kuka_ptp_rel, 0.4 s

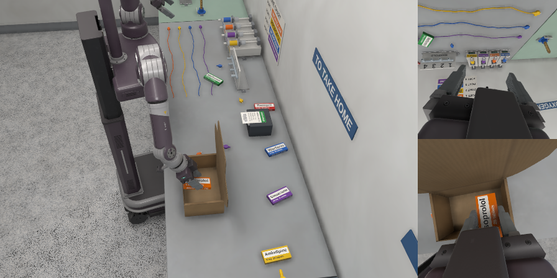R joints 97 57 0 94 -127 -38 50, 113 -659 1002, 49 -11 -87, -22 -98 1, 48. L joints 68 -3 37 127 91 39 9, 298 406 1136, 68 1 -73, 23 94 23, 94. Torso joints 850. Base. Camera -116 -1465 2186, 21 63 -75, 95 -32 0

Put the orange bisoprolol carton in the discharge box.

R: PTP_REL {A1 -2.51, A2 3.98, A3 3.06, A4 -1.43, A5 7.90, A6 3.95, A7 -6.97}
R: GRIP(45.4)
L: PTP_REL {A1 0.01, A2 -0.05, A3 -0.01, A4 0.05, A5 -0.01, A6 0.01, A7 0.00}
